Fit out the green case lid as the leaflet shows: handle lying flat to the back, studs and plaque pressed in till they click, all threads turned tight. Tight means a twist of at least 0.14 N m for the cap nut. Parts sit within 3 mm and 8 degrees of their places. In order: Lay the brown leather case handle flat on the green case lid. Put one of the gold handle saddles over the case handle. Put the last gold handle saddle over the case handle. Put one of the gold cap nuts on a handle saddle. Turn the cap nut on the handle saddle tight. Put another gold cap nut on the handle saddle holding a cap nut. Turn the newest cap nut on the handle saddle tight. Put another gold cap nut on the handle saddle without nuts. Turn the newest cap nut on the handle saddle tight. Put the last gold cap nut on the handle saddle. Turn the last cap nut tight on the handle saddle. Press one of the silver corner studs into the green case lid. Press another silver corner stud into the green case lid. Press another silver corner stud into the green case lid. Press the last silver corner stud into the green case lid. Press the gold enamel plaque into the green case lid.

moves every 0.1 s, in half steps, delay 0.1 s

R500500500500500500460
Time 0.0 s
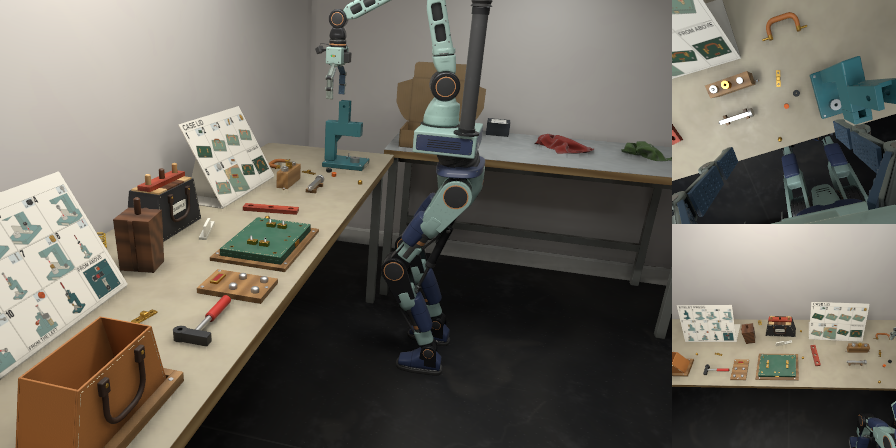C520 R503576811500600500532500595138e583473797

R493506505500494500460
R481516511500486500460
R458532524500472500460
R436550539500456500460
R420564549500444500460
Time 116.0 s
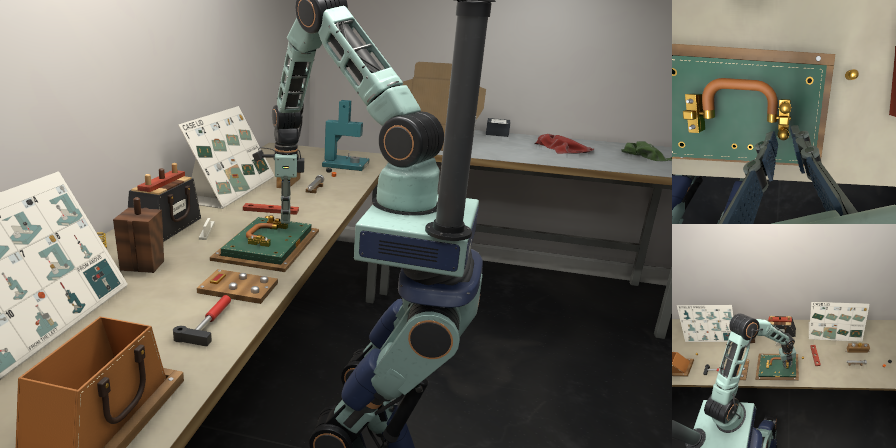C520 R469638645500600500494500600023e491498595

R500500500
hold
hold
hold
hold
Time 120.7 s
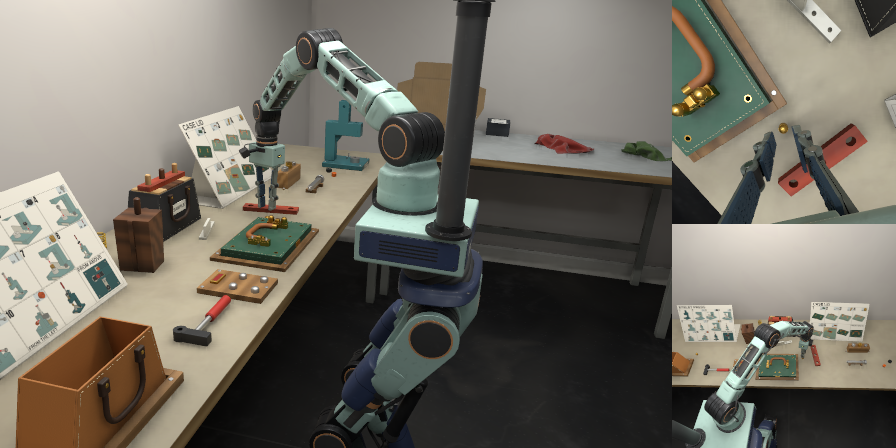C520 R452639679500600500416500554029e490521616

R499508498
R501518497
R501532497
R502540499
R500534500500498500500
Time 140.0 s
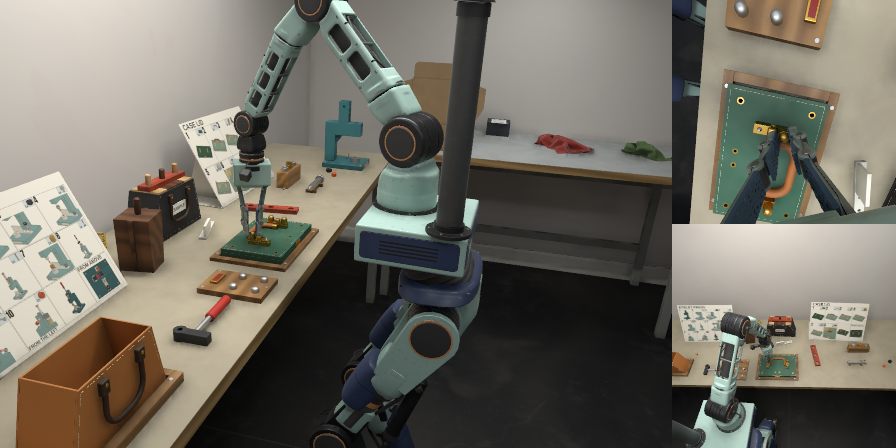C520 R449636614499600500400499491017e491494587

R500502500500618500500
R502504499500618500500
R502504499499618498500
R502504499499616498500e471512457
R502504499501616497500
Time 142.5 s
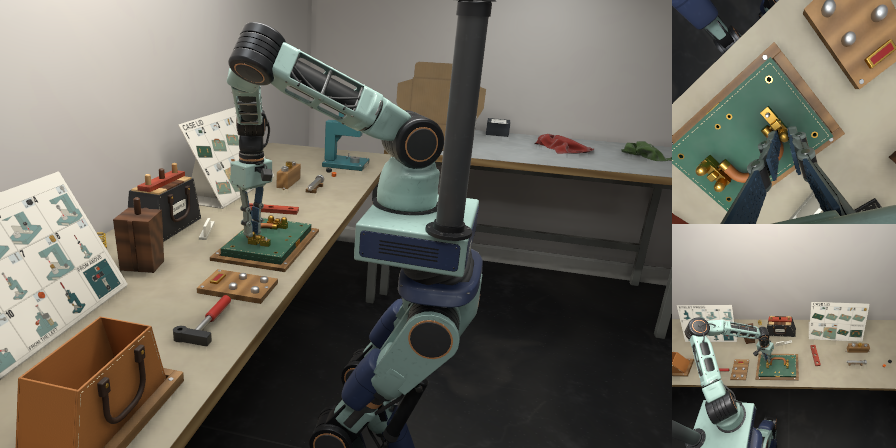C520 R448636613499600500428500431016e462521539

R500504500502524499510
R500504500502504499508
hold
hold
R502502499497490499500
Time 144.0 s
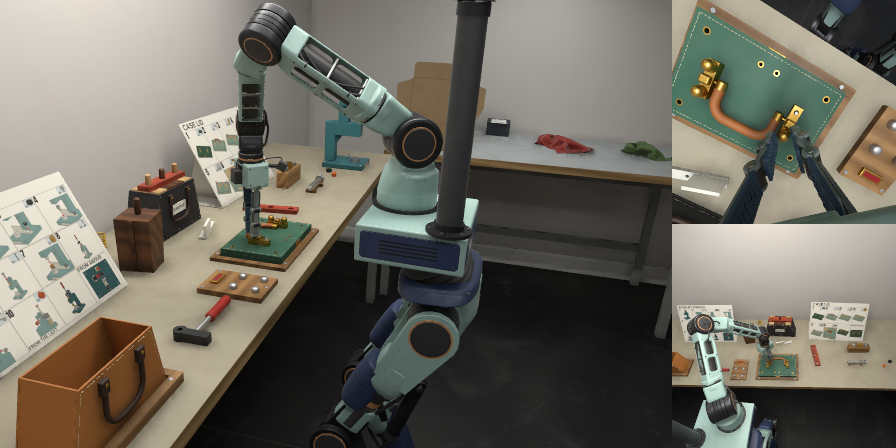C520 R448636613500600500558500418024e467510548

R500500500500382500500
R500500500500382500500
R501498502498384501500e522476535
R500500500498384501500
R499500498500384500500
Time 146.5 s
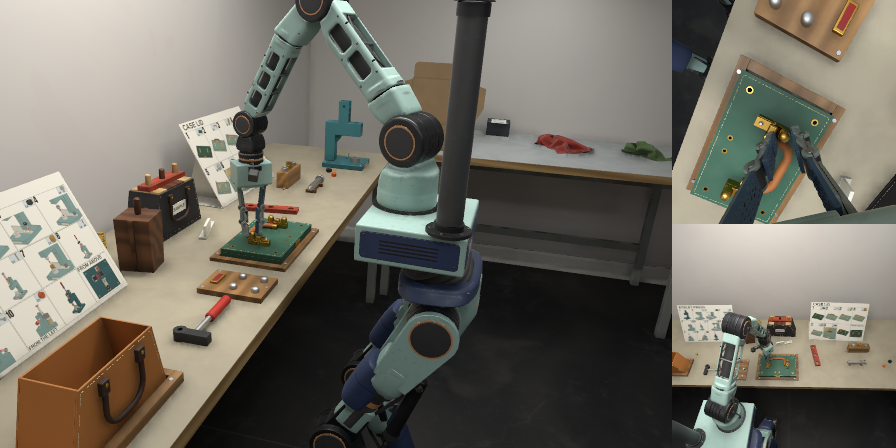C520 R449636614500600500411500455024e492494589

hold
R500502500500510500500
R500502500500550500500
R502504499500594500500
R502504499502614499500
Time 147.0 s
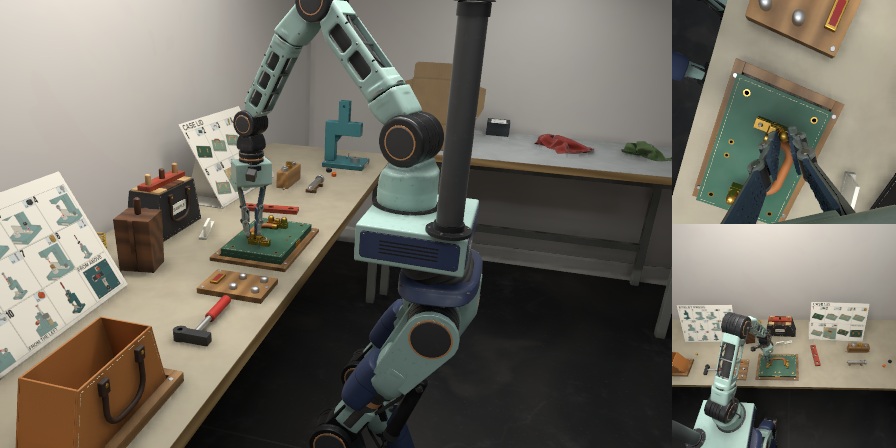C520 R449636614500600500405500470016e491494588

R502504499501622497500
R502506499499622498500e469508458
R502506499499620498500
R502506499499618498500
R502506499499618498500
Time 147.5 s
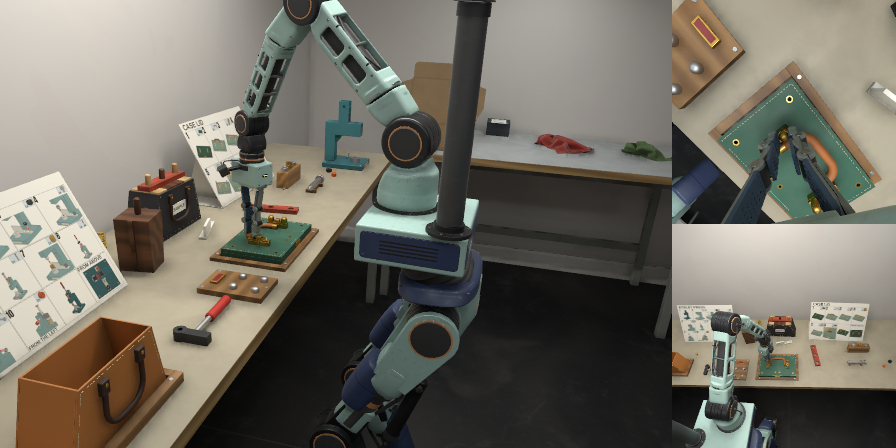C520 R449636614499600500430500572015e485495578

R502508499501618497500
R502508499501622497500
R502508499499620498500e469520458
R502508499499618498500e469522458
R502508499499620498500e469522458
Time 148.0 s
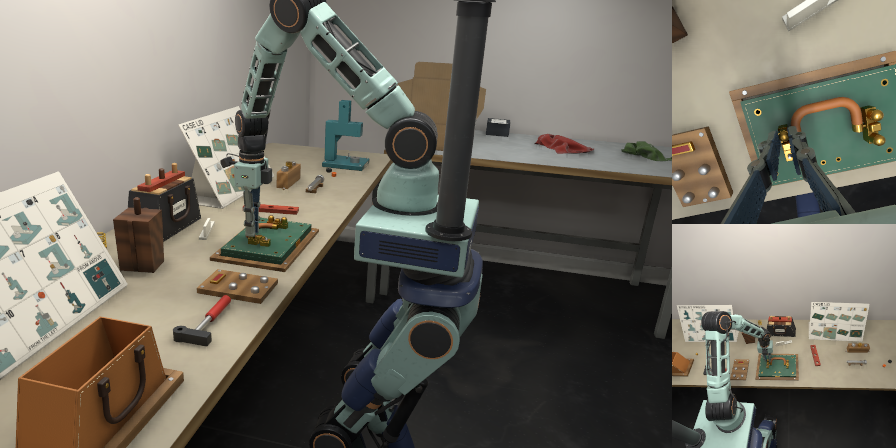C520 R448636614499600500534500594015e479498568

R502508499499620498500
R502508499501620497500
R502508499501618497500
R502508499500618500500
R502508499500618500500e474532460
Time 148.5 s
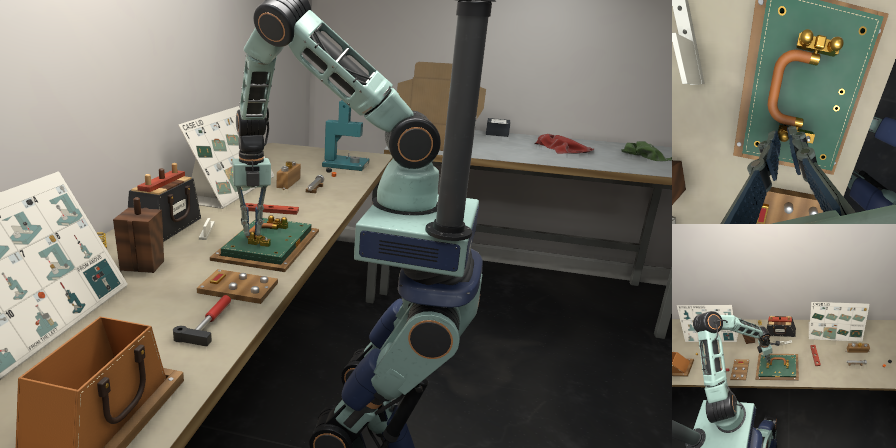C520 R448636613499600500600501510015e472503557

R502508499499622498500
R500508500501618497500
R500508500501620497500
R500508500499618498500e477538466
R500508500500620500500e479540467
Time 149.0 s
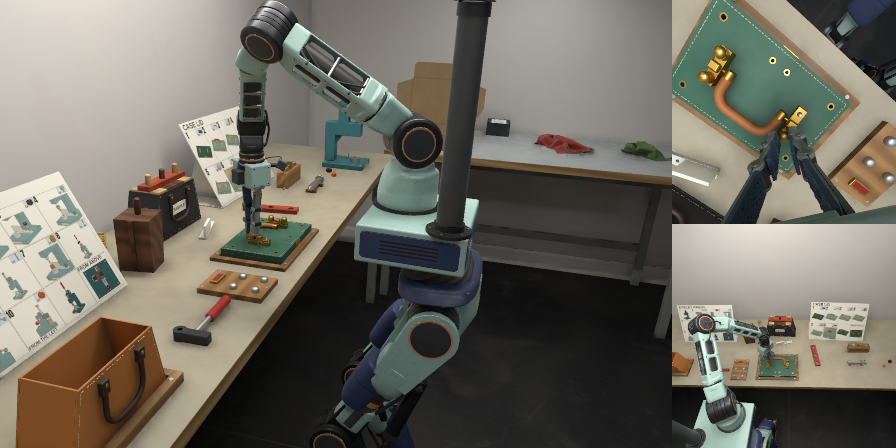C520 R448636613499600500553500415015e466511548

R500508500502620499500e482538468
R500508500501620497500e483536472
R500508500499618498500e483536478
R500508500500620500500e485536476
R500508500502614499500e487534477
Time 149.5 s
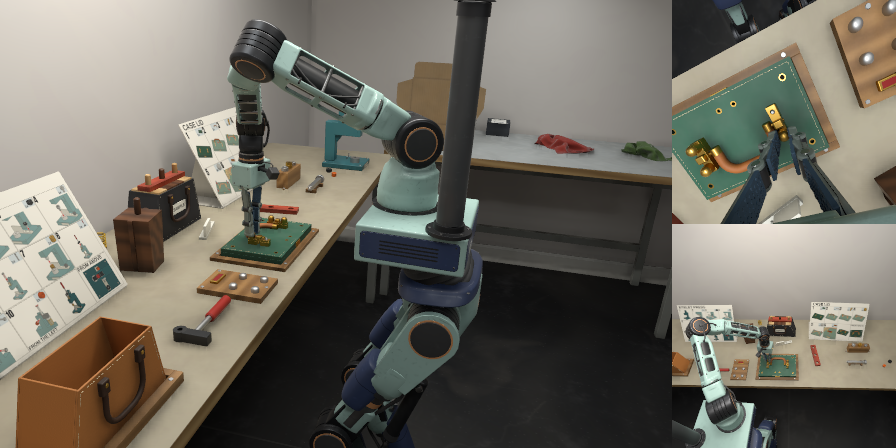C520 R448636613499600500447499415015e462519541

R500506500501570497500
R500502500499524498508
R500502500500504500500
hold
hold
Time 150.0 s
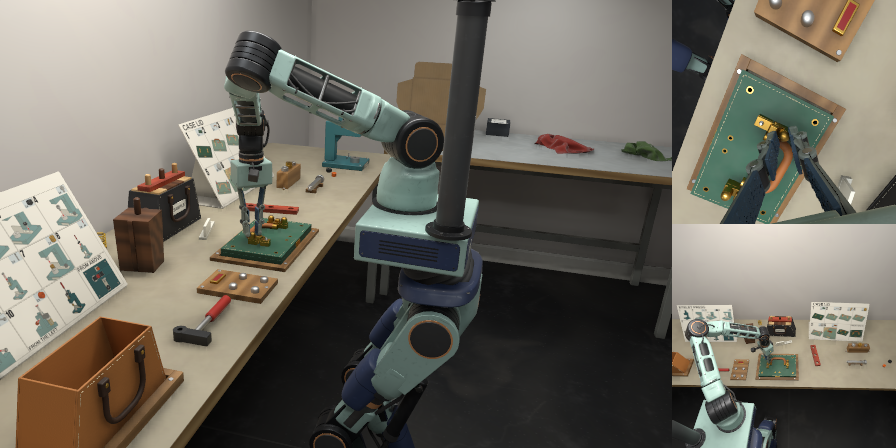C520 R448636613500600500411500455023e461523538

R500502500500492500500
R500500500500452500500
R500500500500410500500e509478512
R500500500500392500500
R500498500500390500500
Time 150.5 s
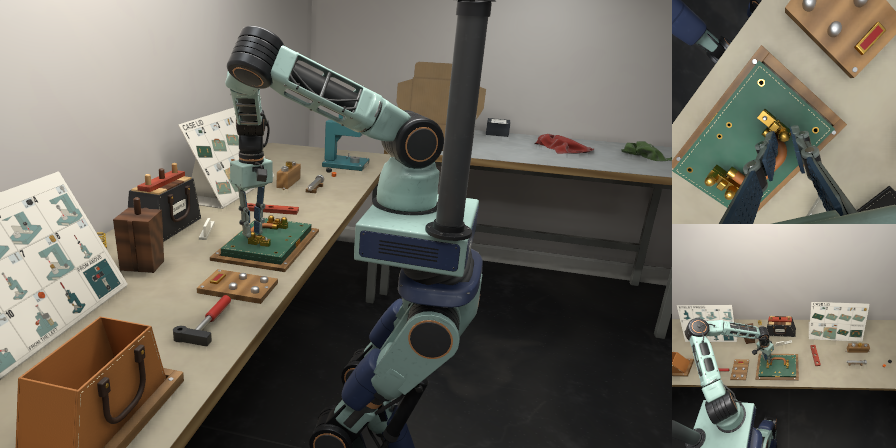C520 R449636613500600500432500427023e462521539

R502500499500388500500e513470523
R500500500498388501500
R501498502498388501500e514472527
R501498504501386502500
R501500502500388500500
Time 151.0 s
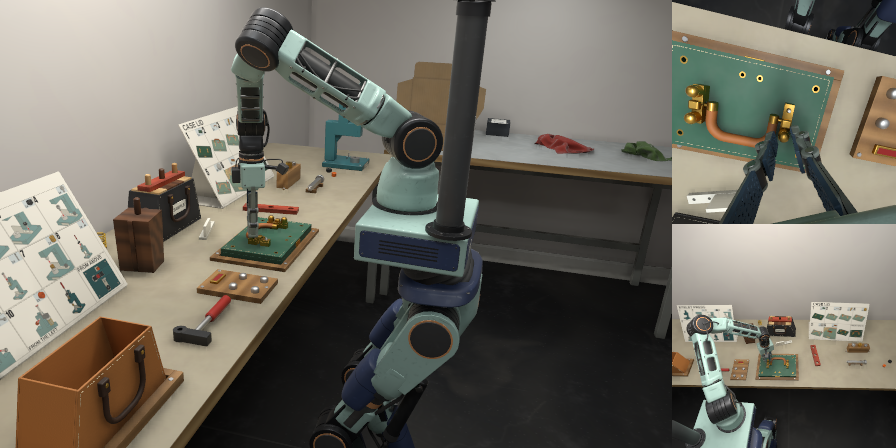C520 R449636613500600500531500405024e465513546

R498500501500390500500
R496500501500390500500e516476530
R498500501500388500500
R498500501498390501500
R498500501498388501500e519480533
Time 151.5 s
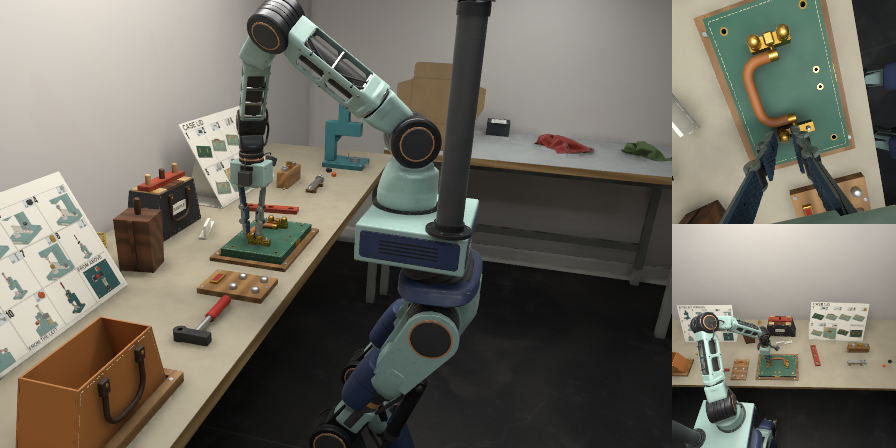C520 R449636614500600500598500481024e470505555

R498500501500388500500
R497500499500388500500
R496500500500388500500
R497500499500388500500
R499500496498390501500
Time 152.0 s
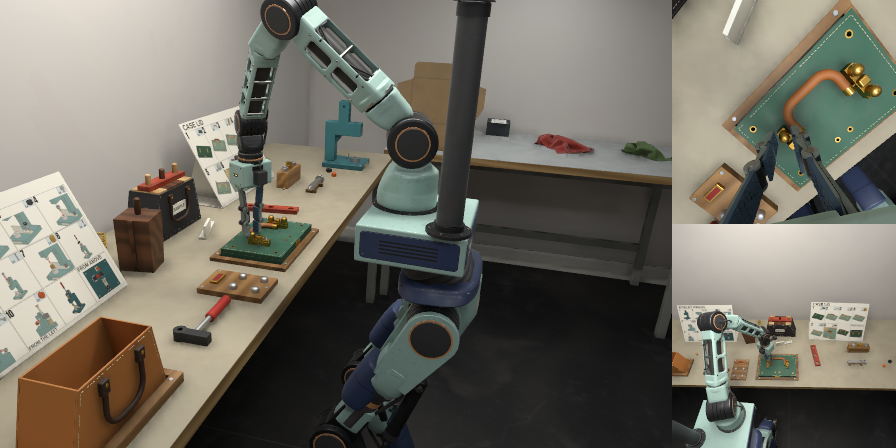C520 R448636614500600500563500578024e476499564

R499500496498398501500e517488528
R497500499500436500500
R499500498500480500500
R500500500500498500500
hold
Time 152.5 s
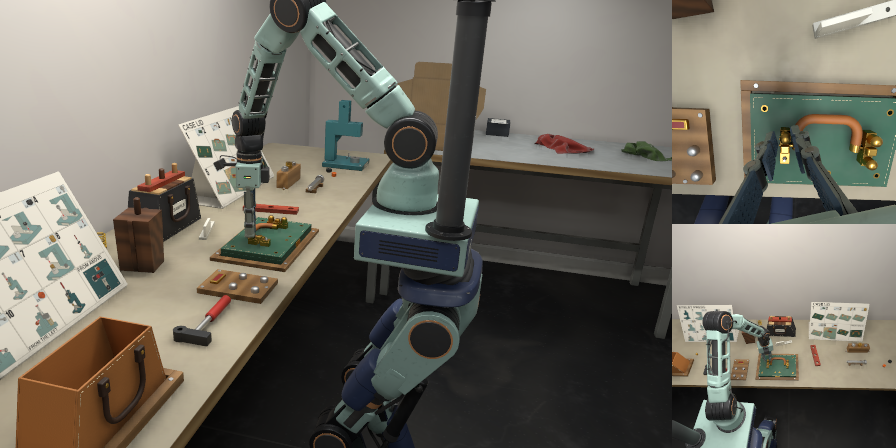C520 R447636613500600500497500600024e480497570

R500502500500500500500
R500506500500492500500
R500510500500486500500
R500508500
R500504500500498500476
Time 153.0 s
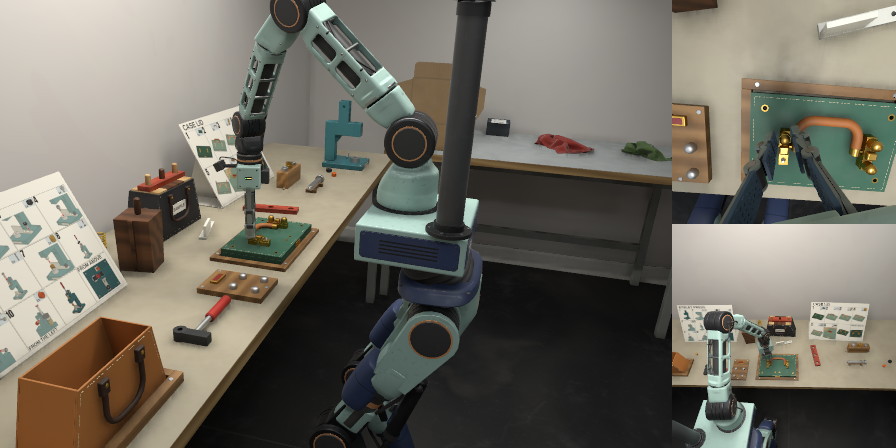C520 R447637613500600500491500600024e479498571

hold
hold
hold
hold
hold
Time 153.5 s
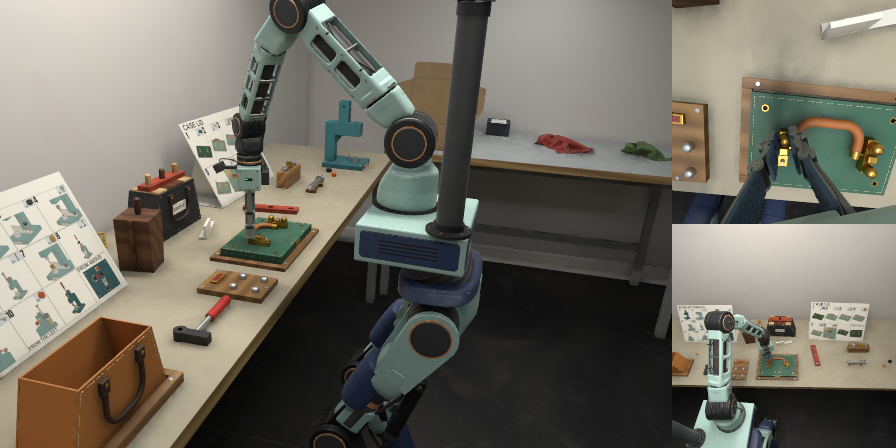C520 R447638613500600500490500600017e479498572

R500500500500502500500
R501500502500520500500
R501500502500540500500
R501500502500548500500
R501500502500544500500
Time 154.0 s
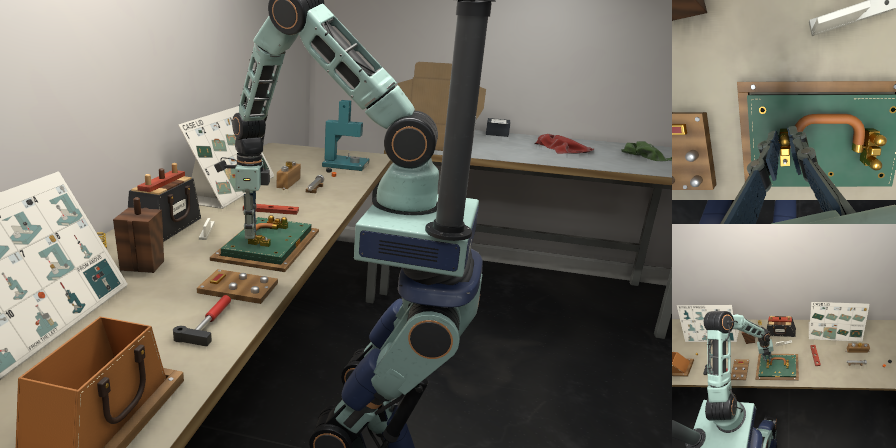C520 R447638614500600500506500600016e478498570

R501500502500528500500
hold
hold
R501500502500522500500
R501500502500542500500
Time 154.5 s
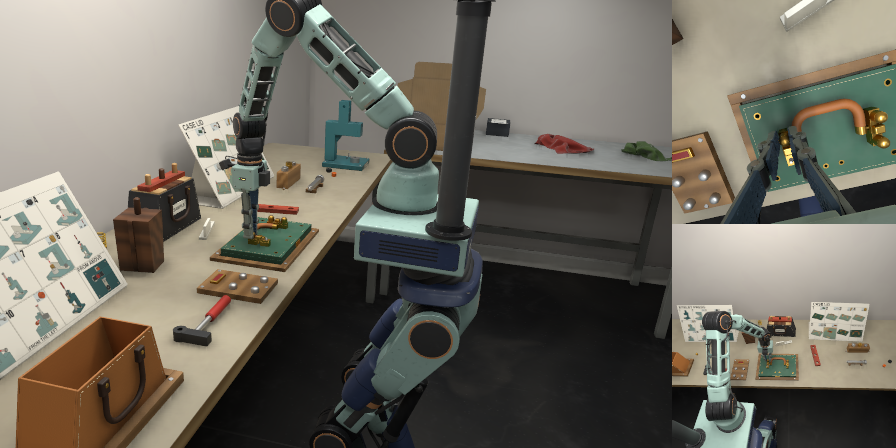C520 R447638614500600500526500597016e477499569

R501500502500548500500
R501500502500546500500
R501500502500530500500
hold
R500500500
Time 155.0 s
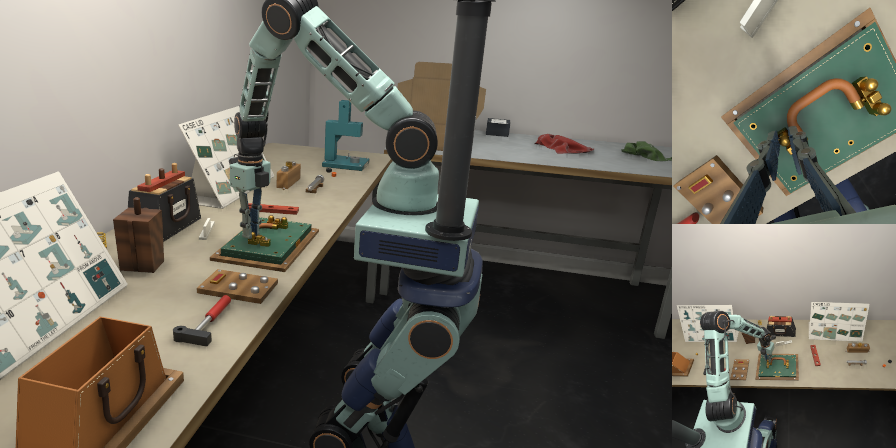C520 R448638614499600500559501581017e476500566

hold
R500500500502500499510
R500500500502500499509
hold
hold
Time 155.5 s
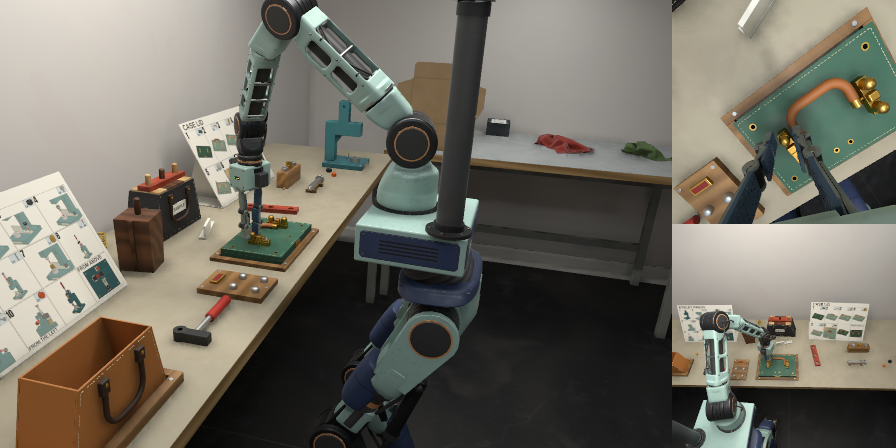C520 R448638614500600500559500581026e476500566

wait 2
R500482500
R498464494500500500503
R488450468500496500503e519474461
R474452437499492498503e521474441
R461468408499488498500e516482434
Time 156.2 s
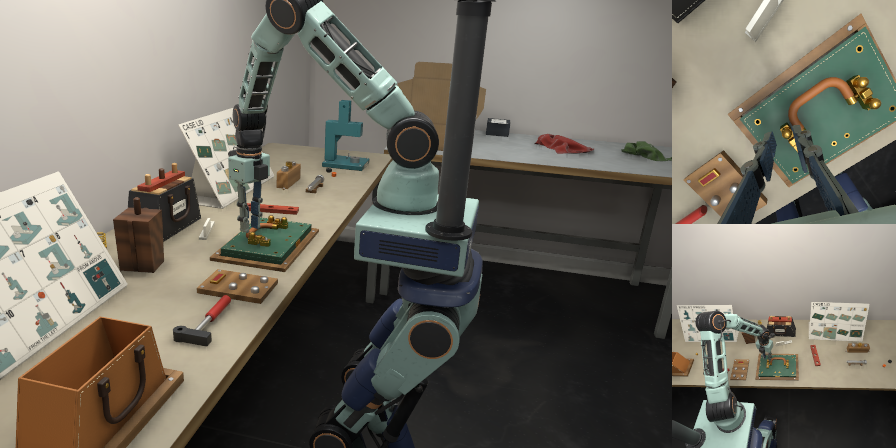C520 R447631612499600500558500581029e479496562

R455490393500486500500e508492435
R453500385500486500500
R452502383500484500500
R453502385500484500500
R451500382498486501500
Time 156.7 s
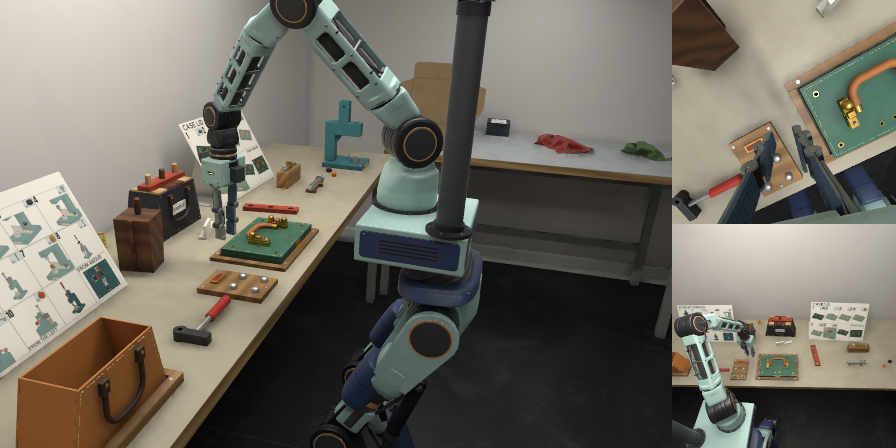C520 R435627583500600501547500588029e481494544

R453500385498486501500
R453500385500484500500e499520441
R453502385500486500500e499524441
R453500385498486501500e497524448
R453500385498484501500
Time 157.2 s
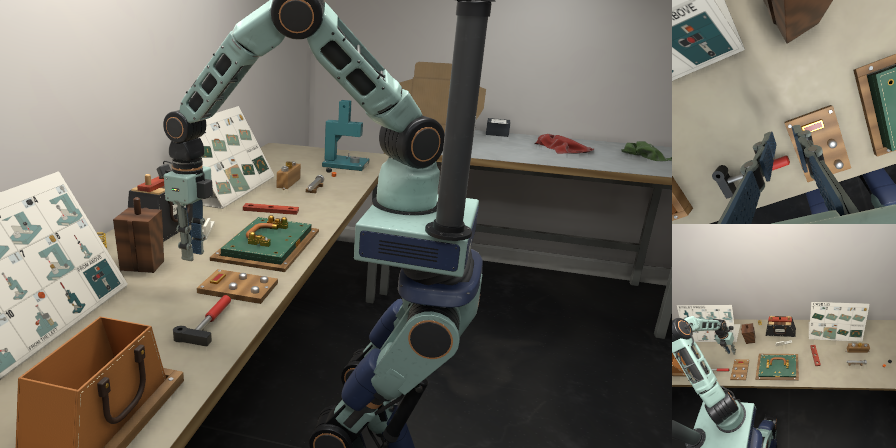C520 R421627551500600501535499594029e482498528

R452500383498484501500
R452502383498486501500
R453500385498486501500
R453500385498486501500
R453500387498486501500e488552457
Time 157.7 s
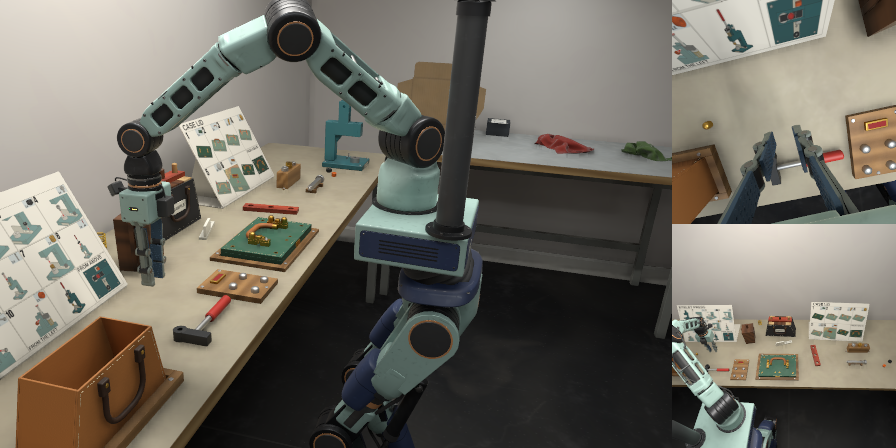C520 R408627519500600500521500598029e479507515

R453502385499484503500
R453508387499484503500
R460532406498488501500
R469556430498492501500
R481558460
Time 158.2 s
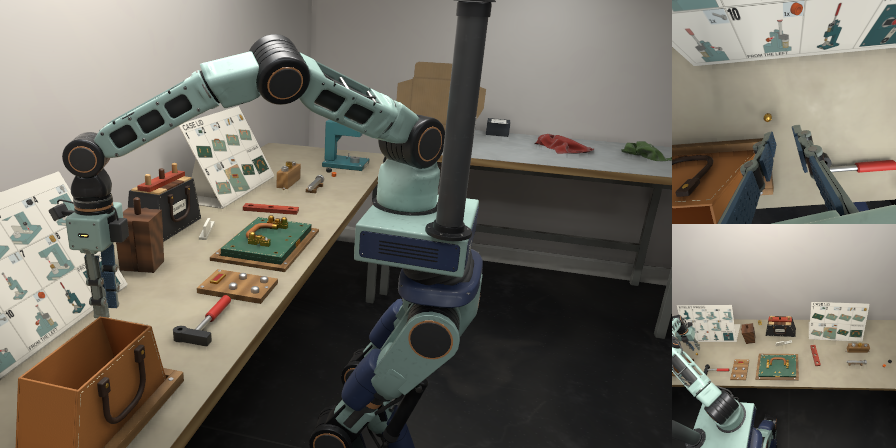C520 R395630489500600501507499600029e474525505

R493544488
R498522501
hold
hold
R501500502
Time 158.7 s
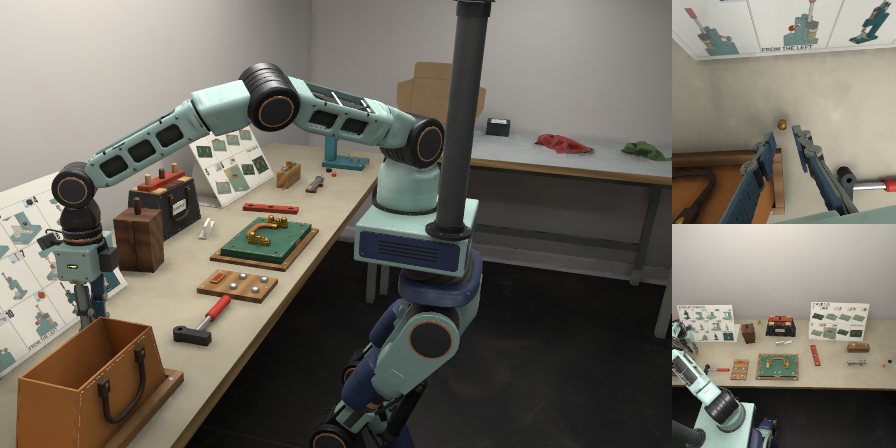C520 R393639483500600500506500600029e471534504

hold
R500502500500498500500
R496506500500490500500
R494514500500482500500
R491528499500478500500
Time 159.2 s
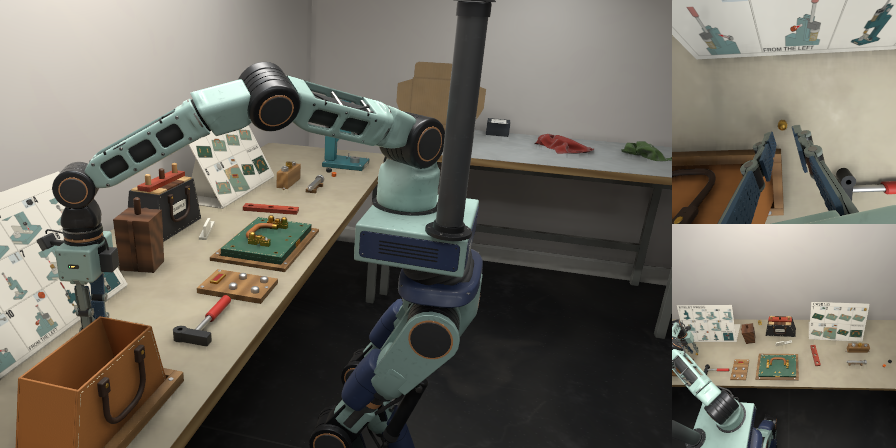C520 R393640483500600500502500600029e470535504

R493538498500478500500
R496538500
R498528501500496500500
R500514500
hold
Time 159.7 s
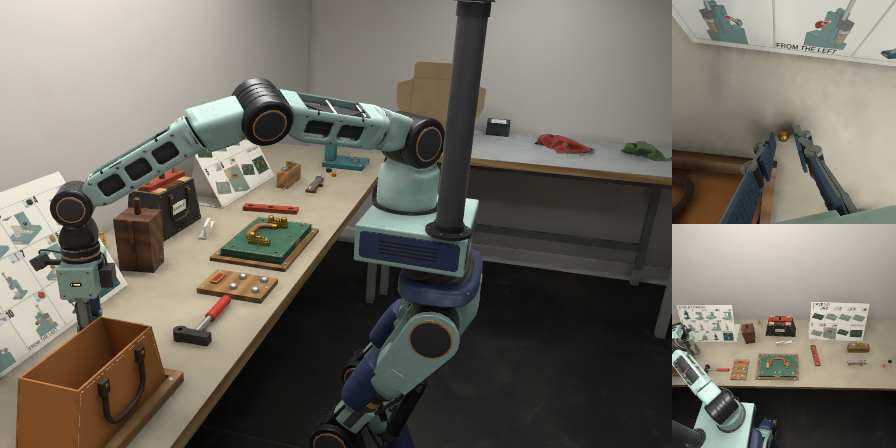C520 R391648483500600500488500599029e468542505

hold
R500500500500500500471
hold
hold
hold
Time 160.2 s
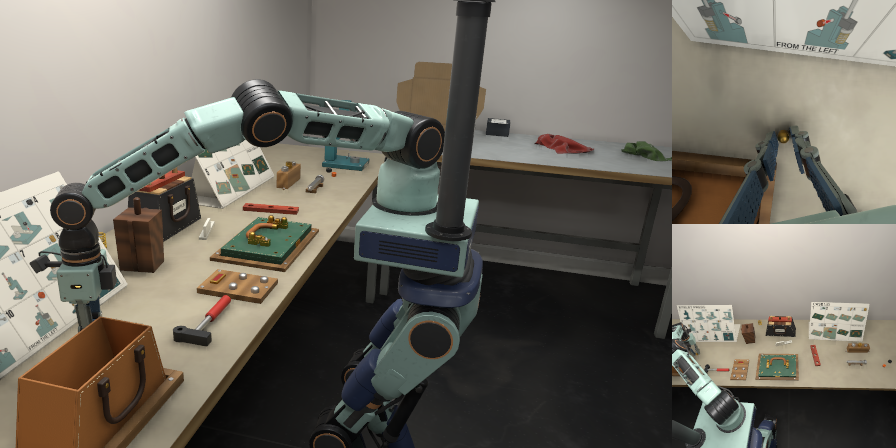C520 R391649483500600500488500599018e467542505

hold
hold
hold
hold
R500484500
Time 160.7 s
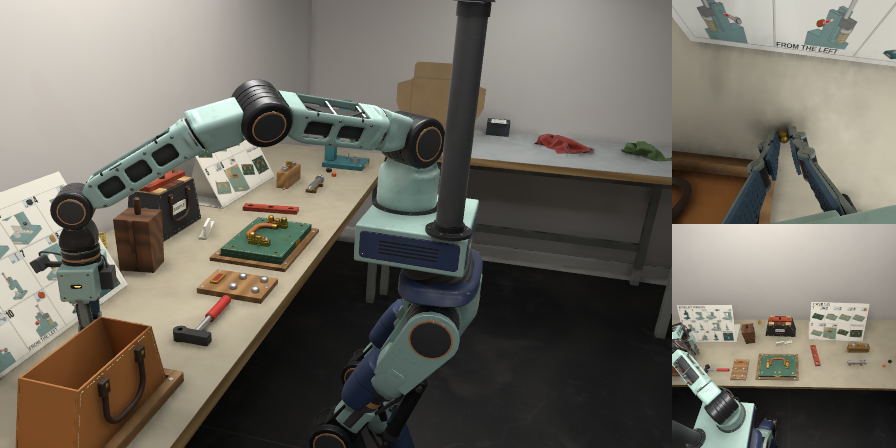C520 R391649483500600500488500599016e467542505

R500464500
R501430504
R508410514500498500500
R523416545500482500500e530412512
R540440577502464499500e533404524
